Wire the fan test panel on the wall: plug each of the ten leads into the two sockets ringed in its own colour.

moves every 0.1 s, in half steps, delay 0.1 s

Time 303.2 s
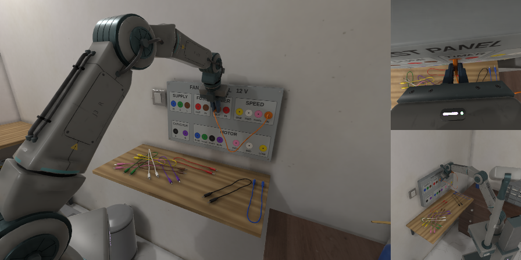C520 R526549451521588543589500455010e465491353

hold
hold
R498500499
R495494492
R487488478
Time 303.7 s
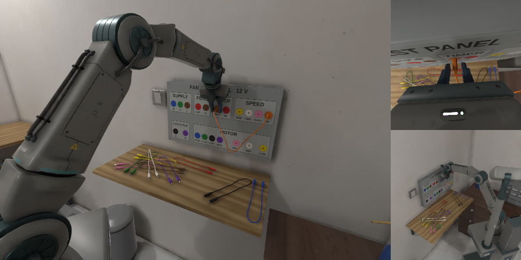C520 R527549450522588543589500455026e465491353

R475480447
R461478418
R451480395
R445490386
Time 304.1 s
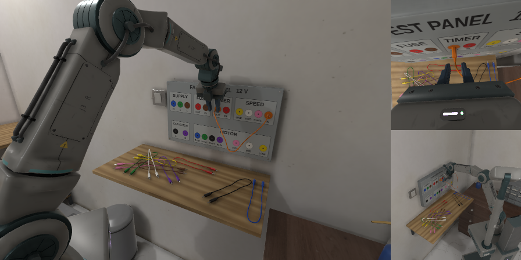C520 R522546440522588543589500455026e460483343

R444502384497502501500
R445516386497508501500
R456544403497518501500
R470576428497528501513
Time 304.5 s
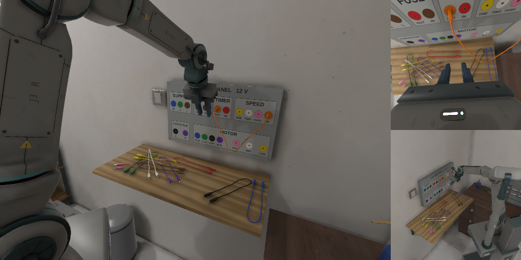C520 R510546417523588543588500453026e446474324

R489608463495536502500
R501624492495540502500
R508630507497540501500
R509630510500542500500
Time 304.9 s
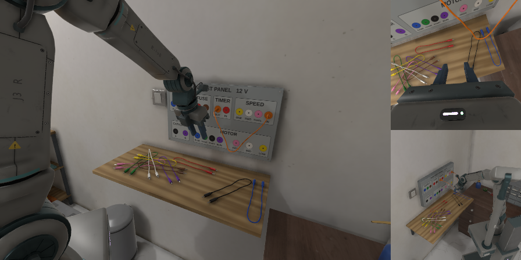C520 R506566407531589534575500433039e444473323

R509628510501542498500e498536611
R508626514501542496500e480550628
R511620521502540494500e469564634
R520608531504538495500e469576630
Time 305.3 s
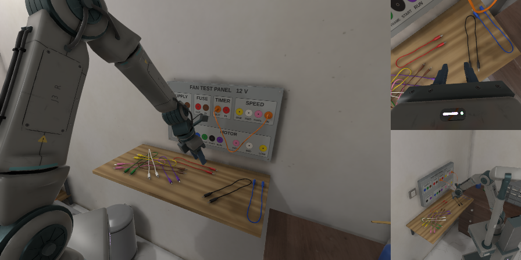C520 R508593410541588524552499415039e445481345

R532576560504528495500e490576608
R541546587503518497500e517570582
R549524601e538562562
R552514604e549560551
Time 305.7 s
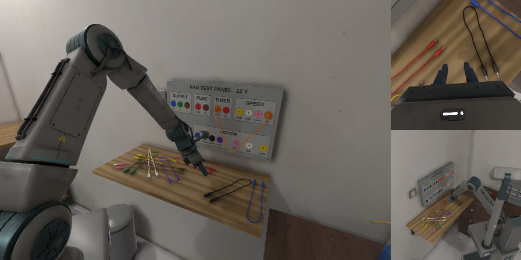C520 R514610421548586516533499406039e444496368

R548510598
R540512584500500500500
R524510554
R511504526
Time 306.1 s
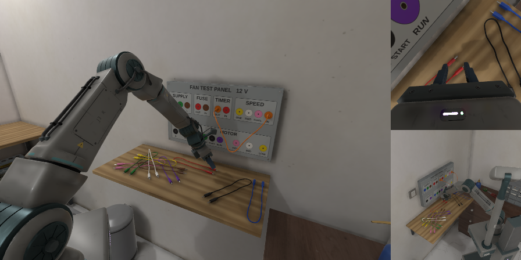C520 R524613441548586515532499405039e453508378

R504498506
hold
hold
R500504500
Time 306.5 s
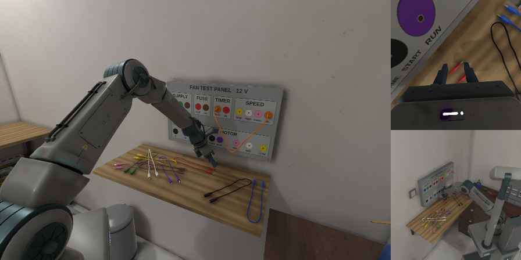C520 R526613445548586516532499405039e455511379

R502508501502498501500
R502518501
R503526499502498501500
R501532498
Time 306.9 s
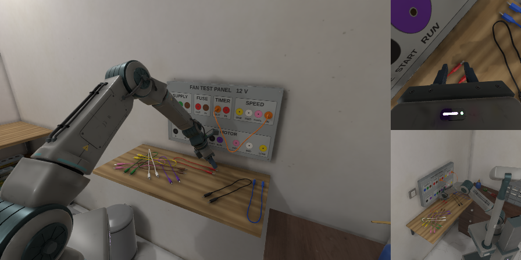C520 R526616445547586517533500406039e455512380

R500530500
R500524500
R500512500
R500510500500498500500
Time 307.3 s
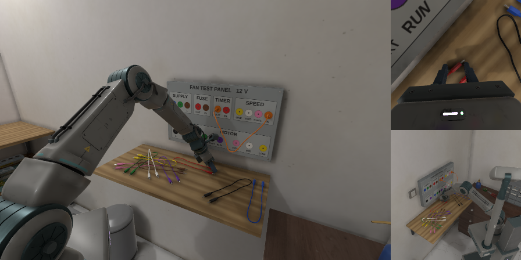C520 R526621445548586517533500406039e456515382

hold
R500510500500500500461
hold
hold
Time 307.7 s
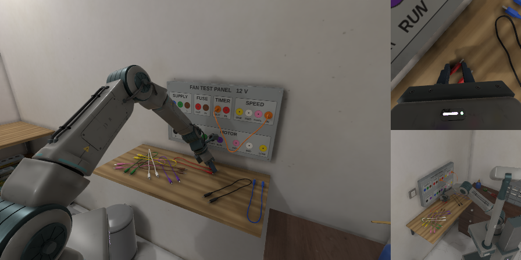C520 R527621444548586517533499406013e455515382

hold
hold
hold
R500500504
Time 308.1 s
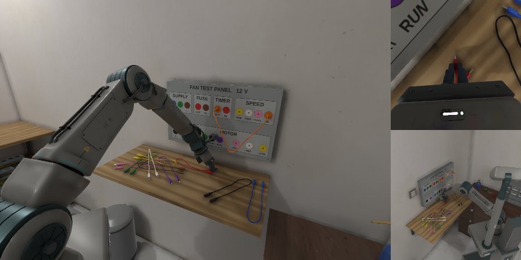C520 R527621444548586517533500406009e455515382

R497488501
R491470484
R483456457
R464454428499496502500
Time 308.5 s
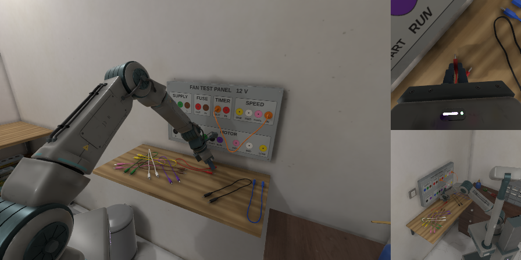C520 R525617442548586518534500406009e454512380

R447456404499490502500
R428438393497480501500
R415416394497472503500
R411394414496466505500
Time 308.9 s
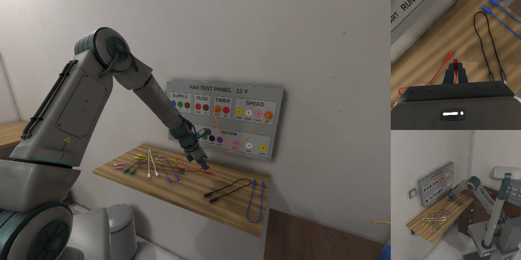C520 R513606423545587522544500410009e446495367

R416384435496462505500
R429378466497460503500
R443378497499460502500
R459378538500460500500
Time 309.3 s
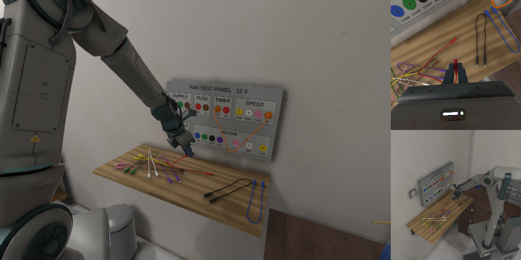C520 R496582412536588532566500425009e442477337

R472378571500460500500
R488384598503462499500
R502396610504464500500
R517422616503470499500
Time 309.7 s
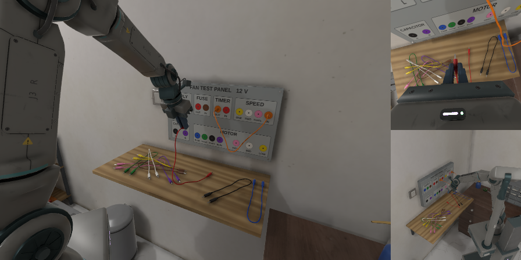C520 R492558427526588541584500445009e442474328

R529450612503480499500
R534480599503490499500
R534494578
R523498545
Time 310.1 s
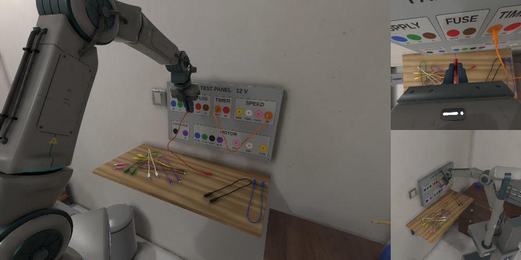C520 R498549449521587544590501456009e450480342

R510498519
hold
hold
hold
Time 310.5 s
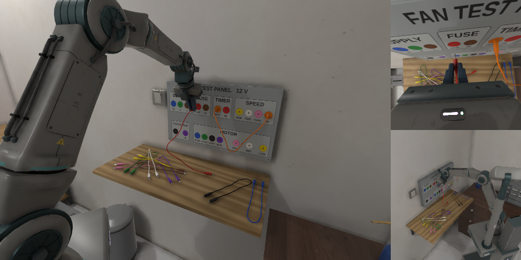C520 R500549453521587545590500456009e453483348

hold
hold
R501500503
R502498505
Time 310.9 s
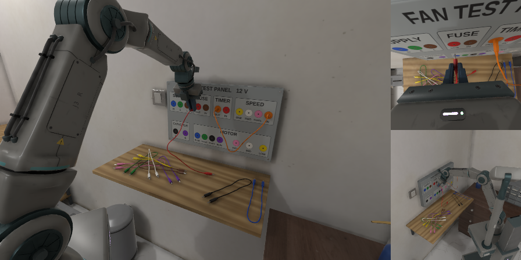C520 R500549453521587545590500456009e453483348

R506496511
R509496516
R510498519
R509500521
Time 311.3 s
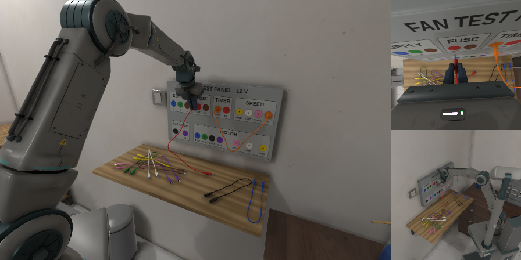C520 R501548456521587545590500456009e454485350

R509500521
R508500518
R509498516
R509502516
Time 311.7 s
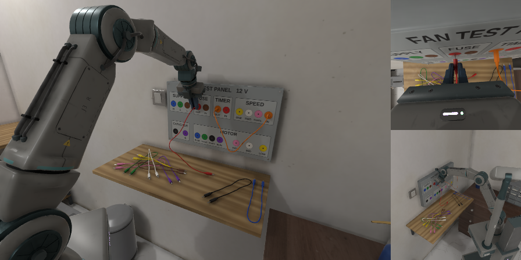C520 R503548459521587544590500456009e456487353

hold
R502502505
hold
hold
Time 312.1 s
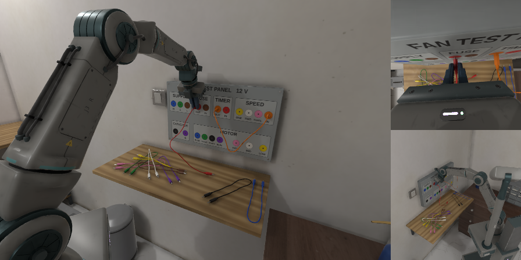C520 R503548460521587544590500456009e456488354

hold
R505502508
R508502514
R511504521
R513504527
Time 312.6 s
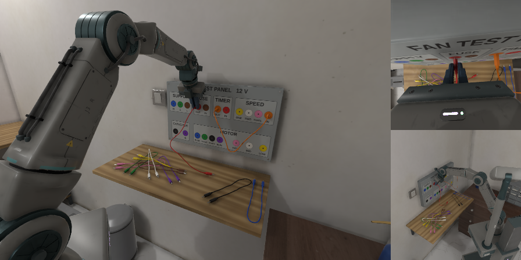C520 R504548461521587544590500456009e457489355

R513504527
R514504529
hold
R513504527
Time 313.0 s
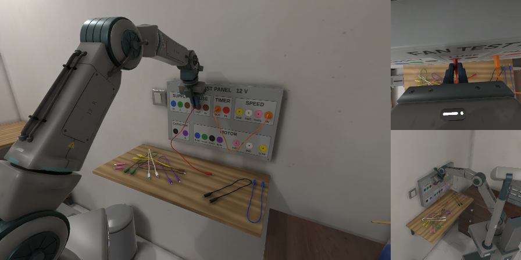C520 R504548461520589542590500456009e458491358

R510504519
R506504511
R504504506
R501502503
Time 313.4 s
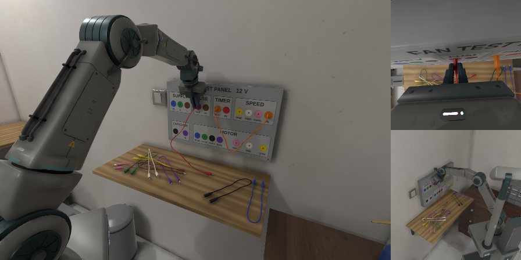C520 R504548461520588543590500456009e457490357

R501502503
hold
hold
R500502500
R499502497
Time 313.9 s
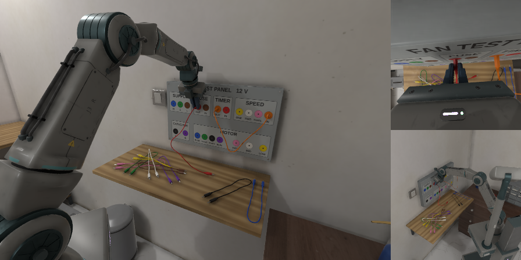C520 R504548461521587544590500456009e457489356

hold
hold
R500502496500498500510
R500502496500498500508
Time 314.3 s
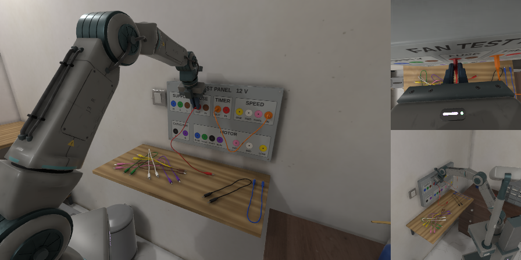C520 R504548461521587545590500456009e457489355

hold
hold
hold
R500498500
hold
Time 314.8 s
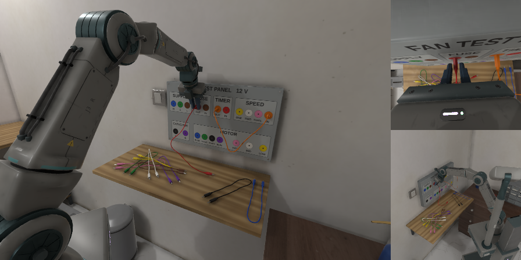C520 R504548461521587545590500457017e457489355

R500498500499502497500
hold
hold
hold
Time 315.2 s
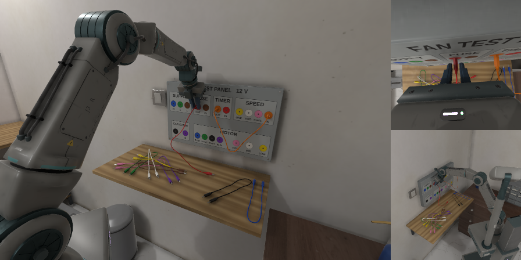C520 R504548461522587544590499456017e456489355

R500500500500500500483
hold
hold
hold
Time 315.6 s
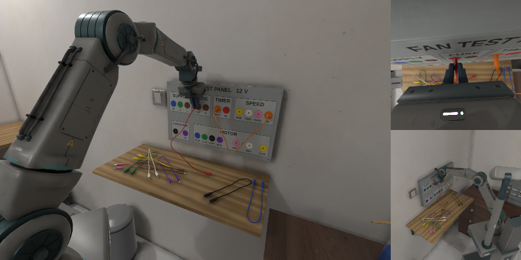C520 R504548461523587544590499456009e456489355

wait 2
R501500503
R502500505
R505500510
R508500518
R510500523
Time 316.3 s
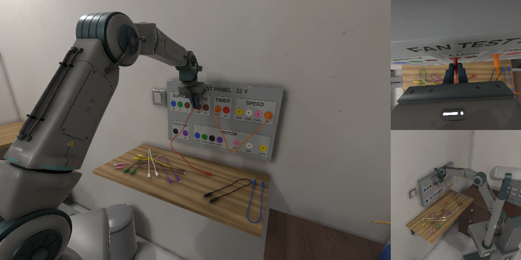C520 R504548461522587543590499456009e456489356

R513500527
hold
hold
R510500519
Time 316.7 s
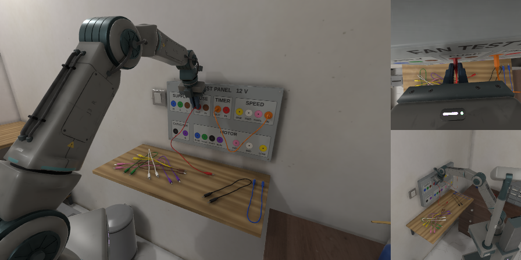C520 R504548461521589541590499456009e457491358

R506500513
R503500508
hold
hold
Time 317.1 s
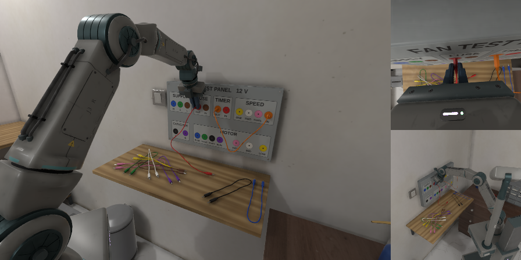C520 R504548461522588543590499456009e457490356

R505500508505500498517
hold
hold
hold
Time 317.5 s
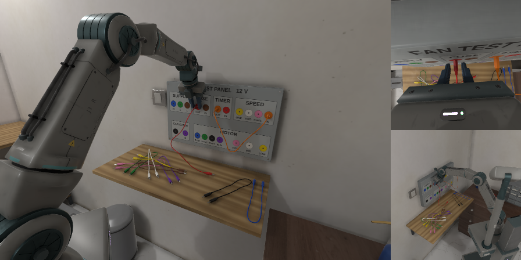C520 R504548462522587544590499456026e457489356

R499498497
R495494490
R489490479
R475480447
